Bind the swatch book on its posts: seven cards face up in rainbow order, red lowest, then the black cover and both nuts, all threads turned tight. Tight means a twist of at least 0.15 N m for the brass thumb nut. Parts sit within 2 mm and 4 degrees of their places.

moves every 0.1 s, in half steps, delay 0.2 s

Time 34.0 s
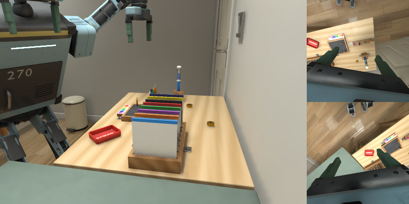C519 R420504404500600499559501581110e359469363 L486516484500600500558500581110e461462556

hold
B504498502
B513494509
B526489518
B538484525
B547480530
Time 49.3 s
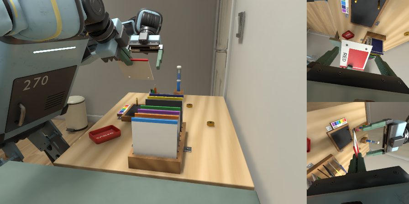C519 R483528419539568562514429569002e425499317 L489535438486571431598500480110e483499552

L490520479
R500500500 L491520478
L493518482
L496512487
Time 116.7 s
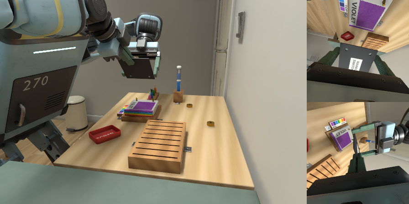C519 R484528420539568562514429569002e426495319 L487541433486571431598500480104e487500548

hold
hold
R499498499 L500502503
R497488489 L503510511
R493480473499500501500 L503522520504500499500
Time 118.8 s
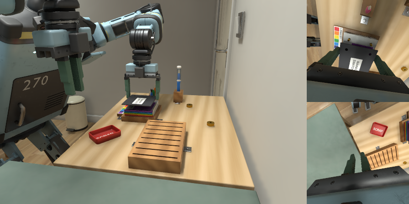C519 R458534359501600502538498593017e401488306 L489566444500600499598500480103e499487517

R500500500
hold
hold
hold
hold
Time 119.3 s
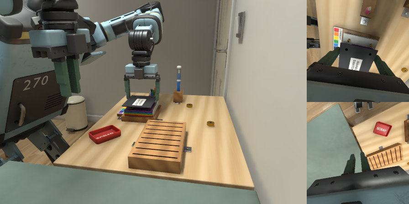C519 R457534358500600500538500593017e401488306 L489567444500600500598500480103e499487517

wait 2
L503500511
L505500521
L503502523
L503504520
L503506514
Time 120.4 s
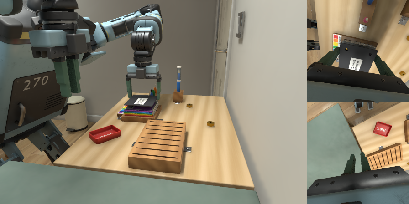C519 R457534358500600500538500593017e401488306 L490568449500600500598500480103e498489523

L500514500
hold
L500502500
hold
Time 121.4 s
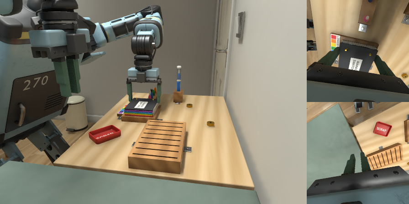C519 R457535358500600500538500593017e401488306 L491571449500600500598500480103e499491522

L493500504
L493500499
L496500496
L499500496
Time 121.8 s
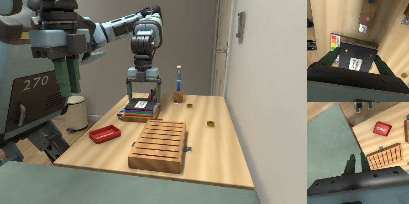C519 R457534358500600500538500593017e401488306 L490571449501600499598499480103e498491522

L500500497
L503500500
L503500503
hold
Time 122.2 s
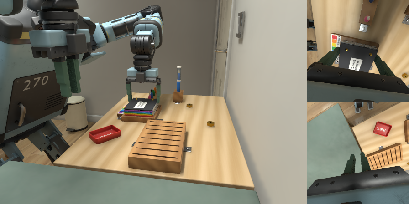C519 R457534358500600500538500593017e401488306 L490571449500600500598500480103e499491522

hold
hold
L500500500500500500510
hold
hold
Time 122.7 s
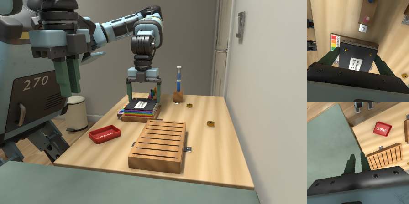C519 R457534358500600500538500593017e401488306 L490571449500600500598500480107e499491522

hold
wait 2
L500492500
L500476500e493482502
L500454500
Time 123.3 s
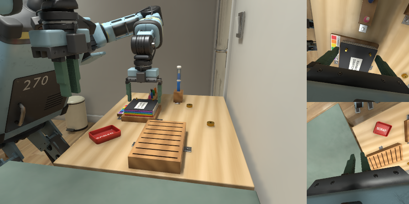C519 R457534358500600500538500593017e401488306 L490571449500600500598500480110e498491522

L497434500
L500422500e489486514
L500416500e489486514
L506416503501508501500e490488513
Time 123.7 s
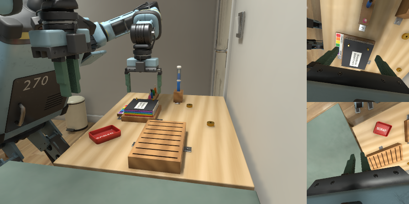C519 R457534358500600500538500593017e401488306 L490557449501600499598499480110e496486525

L516416504500520500500e495500511
L534434508500540500460e500514511
L557466513501566499460
L572488517501584499460
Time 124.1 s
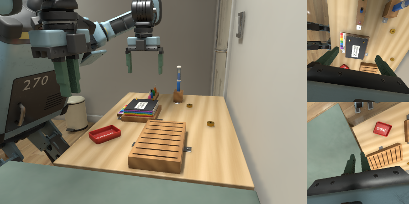C519 R457535358500600500538500593017e401488306 L494539450500600499593500464107e494485528

L577498519500588500460
L577500519500590500462e503518508
L574500519501590499500
L572500517500588497500
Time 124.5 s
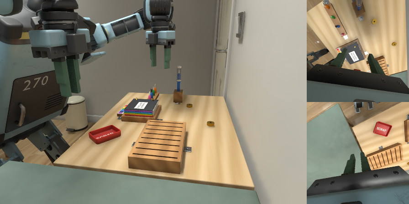C519 R457534358500600500538500593017e401488306 L510538454499600500552500415049e495491530

L572502517500588497500
L572504517500586497500e507508490
L571510516501586499500
L564528515500578500500
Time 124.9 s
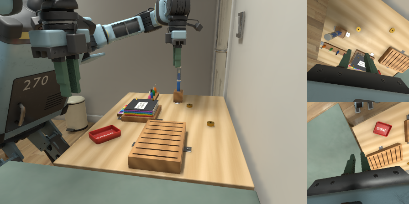C519 R457534358500600500538500593017e401488306 L527538458500600500489500401040e497494529

L545564511499554499500
L526588505500530497500
L510596504
L501590501
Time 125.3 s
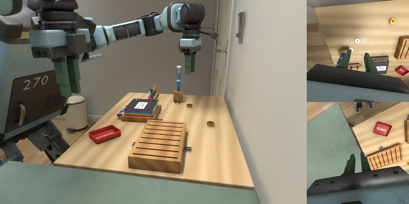C519 R457535358500600500538500593017e401488306 L537551460500600500448500414040e499501528

L499574499
L499558499
L500540500
L500524500
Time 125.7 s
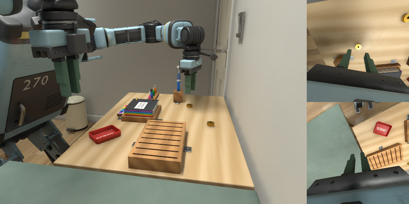C519 R457534358500600500538500593017e401488306 L537567460500600500448500415040e500509528

hold
L500502500500502500500
hold
hold
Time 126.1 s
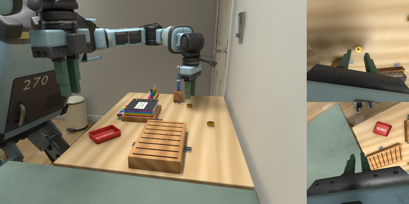C519 R457534358500600500538500593017e401488306 L537571460500600500447500415040e500510528

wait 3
L499512499
L499528499
L499536499499498501500e501508499
L501536499
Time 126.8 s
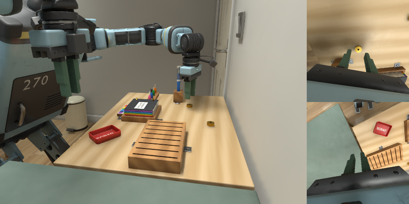C519 R457534358500600500538500593017e401488306 L537574460500600500447500415040e500512528

L501528499500500500500
L499522499
L500512500
hold
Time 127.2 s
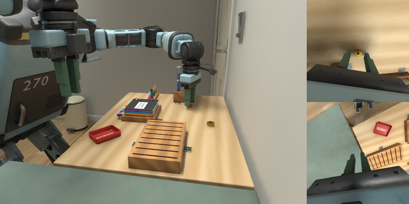C519 R457534358500600500538500593017e401488306 L537580460500600500447500415040e500513527

L500500500
hold
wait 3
L500500500500500500471
hold
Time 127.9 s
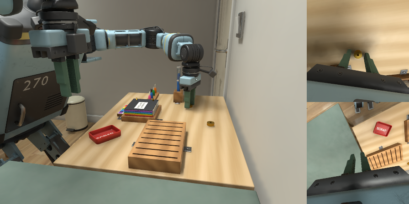C519 R457534358500600500538500593017e401488306 L537581460500600500447500415040e500514527

hold
hold
hold
hold
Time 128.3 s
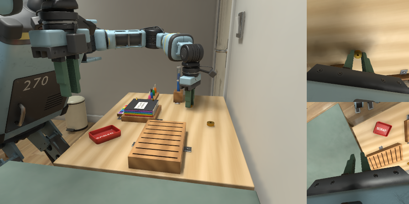C519 R457534358500600500538500593017e401488306 L537581460500600500447500415023e500514527

L500490500
L500474500
L500452500
L500430500
L499416499e496464504
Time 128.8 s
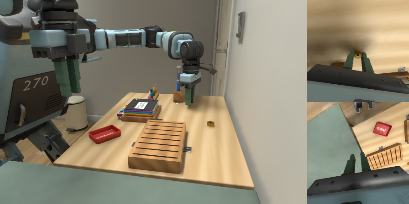C519 R457534358500600500538500593017e401488306 L537575460500600500447500415023e500512528

Re499494501 L499412499e497460500
L486418497501486501500e496464499
L463426492501464501500e494468503
L440448487500444500500e492478511
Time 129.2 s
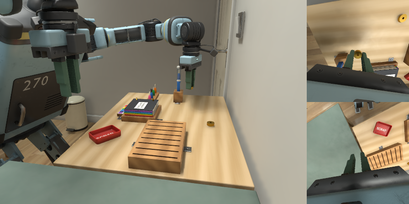C519 R457534358500600500538500593017e400487306 L536556460500600500451500413023e499504528

L426476484500428500500e492482511
L419496483500418503500e493486510
L418500481500416503500
L416500480500416500500
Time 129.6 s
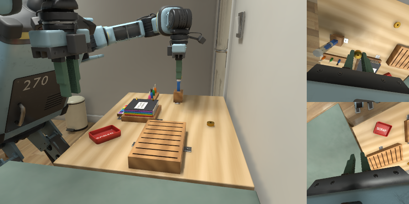C519 R457534358500600500538500593017e400487306 L520549456500600500501500400023e497500530

L415502481500414500500
L416500480499416501500e500482489
L418500481500418503500e498468487
L419500483500418503500e500468480
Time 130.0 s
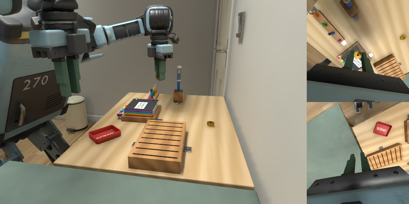C519 R457535358500600500538500593017e400487306 L502550452501600500560499420023e497497530

L422516483500420503500e504480476
L428538483499424501500e508492472
L447552488500446500500
L477558495501474501500
